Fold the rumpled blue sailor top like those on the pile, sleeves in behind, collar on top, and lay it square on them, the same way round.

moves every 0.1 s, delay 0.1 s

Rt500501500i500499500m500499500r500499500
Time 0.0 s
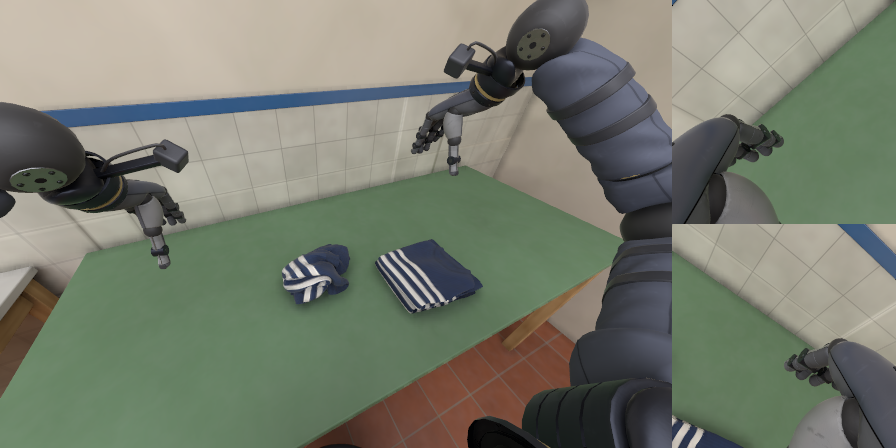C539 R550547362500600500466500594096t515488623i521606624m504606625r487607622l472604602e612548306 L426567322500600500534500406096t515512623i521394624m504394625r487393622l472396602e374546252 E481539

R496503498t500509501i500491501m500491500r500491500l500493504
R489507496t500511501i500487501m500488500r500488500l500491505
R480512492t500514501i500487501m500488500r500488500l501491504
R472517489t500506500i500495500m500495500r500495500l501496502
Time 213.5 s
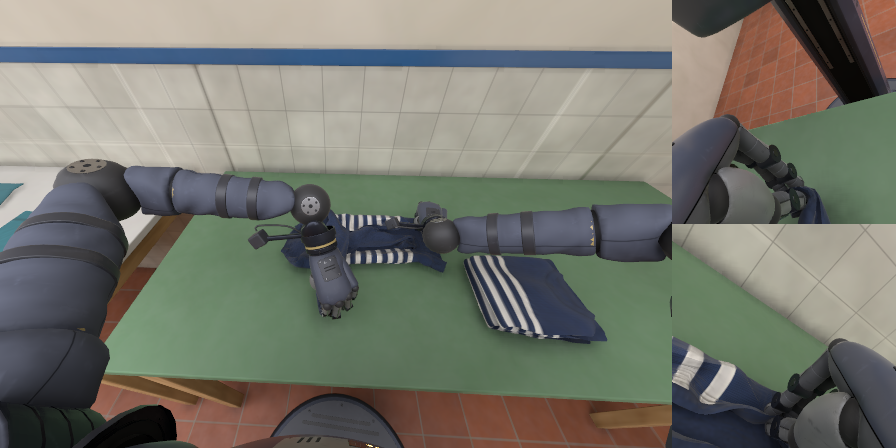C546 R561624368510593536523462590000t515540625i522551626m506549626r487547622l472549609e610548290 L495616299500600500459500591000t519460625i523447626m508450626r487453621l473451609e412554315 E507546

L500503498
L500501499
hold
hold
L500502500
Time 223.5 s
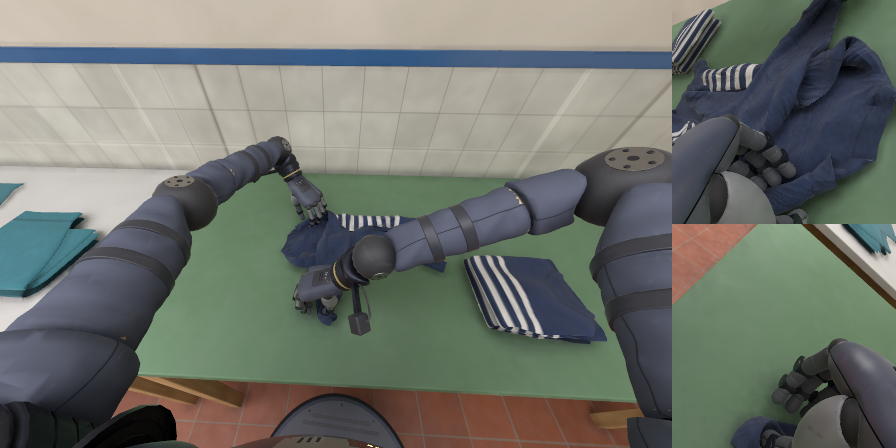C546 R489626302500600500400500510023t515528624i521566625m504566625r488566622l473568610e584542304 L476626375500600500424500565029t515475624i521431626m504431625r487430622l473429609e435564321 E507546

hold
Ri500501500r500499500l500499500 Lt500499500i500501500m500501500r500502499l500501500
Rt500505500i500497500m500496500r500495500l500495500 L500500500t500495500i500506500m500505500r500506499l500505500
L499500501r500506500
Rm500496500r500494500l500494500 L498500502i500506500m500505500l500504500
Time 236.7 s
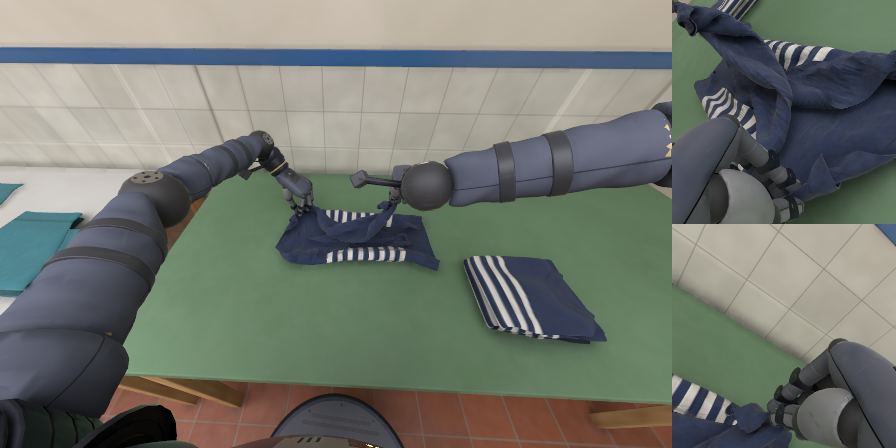C546 R535590357501595531510469595000t515548624i521556627m503549626r488547622l473549609e601518287 L470621380500600500408500538000t515464625i521449626m505448626r487453621l472451609e425561320 E507546

R501500501504481500500
R502500501504481500500e526518487
R502500501505482500500e527523487
R502500501505482500500e526526487
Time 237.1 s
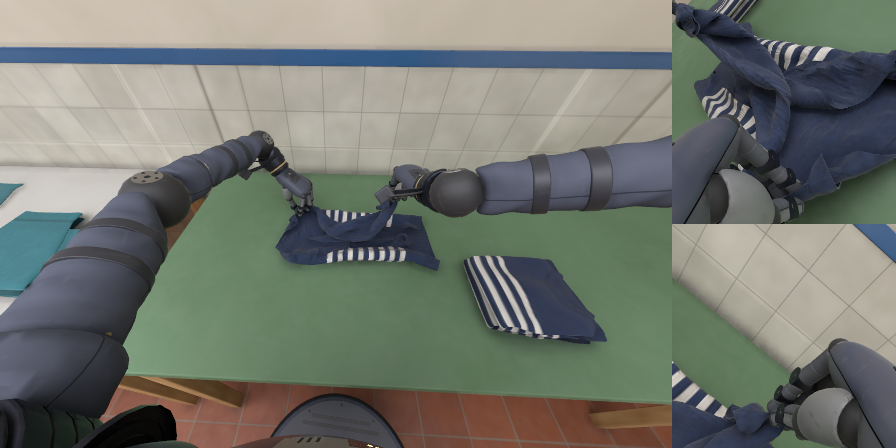C546 R535590357491593536484463591000t515548624i521556627m503550627r488547622l473549609e612525282 L470621380500600500408500538000t515464625i521449626m505448626r487453621l472451609e425561320 E507546

R502500501504481501500e524527486
R503500501504482501500e522527486
R504501501504482502500
R504502502503481503500
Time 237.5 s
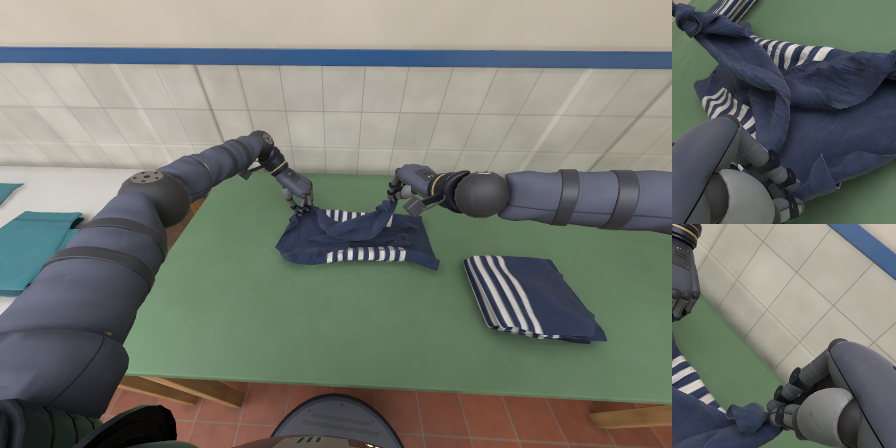C546 R536590358480590538460457581000t515548624i521556627m503550627r488547622l473549609e620535276 L470621380500600500408500538000t515464625i521449626m505448626r487453621l472451609e425561320 E507546

R503502502503481504500
R503502502503482504500
R503503501503482504500
R503502501503481504500
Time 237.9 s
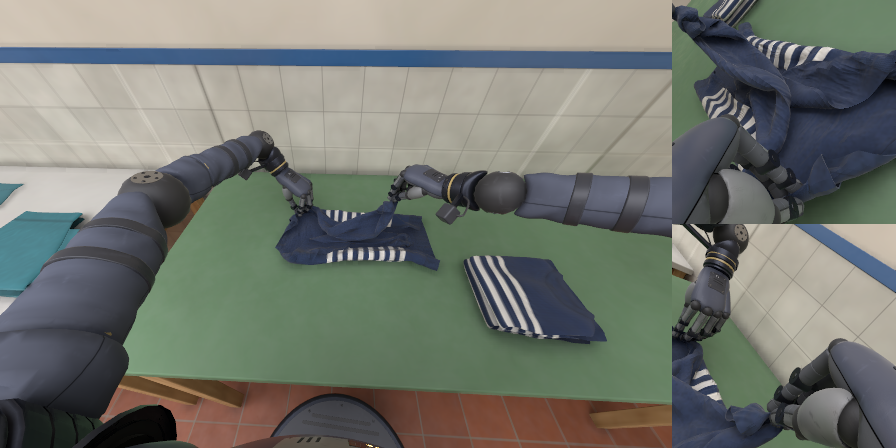C546 R537591359466587535442451565000t515548624i521556627m503550627r488547622l473549609e621532275 L470621380500600500408500538000t515464625i521449626m505448626r487453621l472451609e425561320 E507546

R504502502502481504500
R503503502502481504500
R503503501503481504500
R503503501503481504500
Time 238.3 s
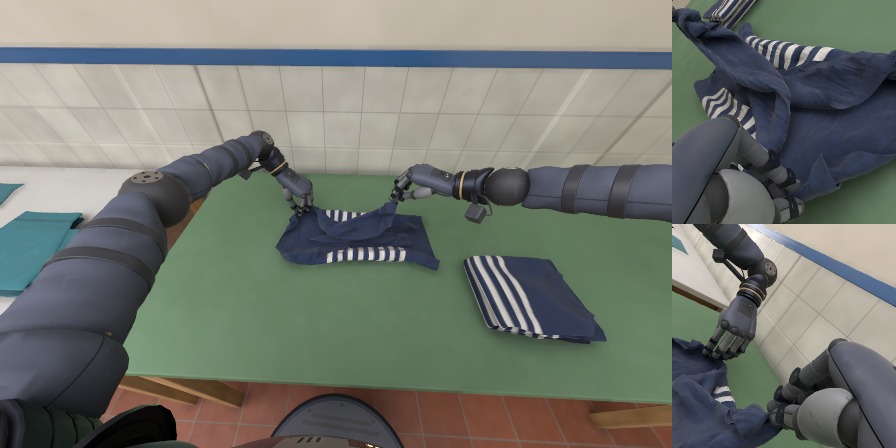C546 R538592359452583527429445544000t515549624i521556627m503551627r488547622l473549609e616530279 L470621380500600500408500538000t515464625i521449626m505448626r487453621l472451609e425561320 E507546

R503503502503481503500
R503503502502482503500
R502502501502486503500
R501501501501490502500
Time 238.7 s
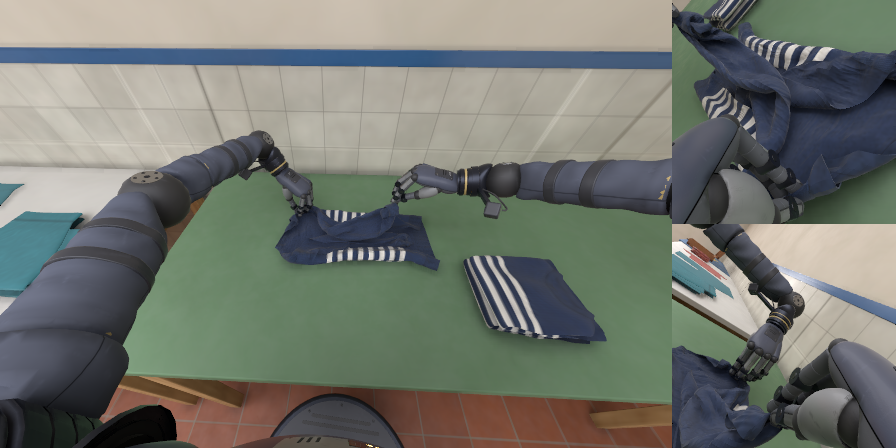C546 R539593360442580515423440522000t514549624i521556627m503551627r488547622l473549609e611534286 L470621379500600500408500538000t515464625i521449626m505448626r487453621l472451609e425561320 E507546

R501500500501494501500
R500500500
hold
hold
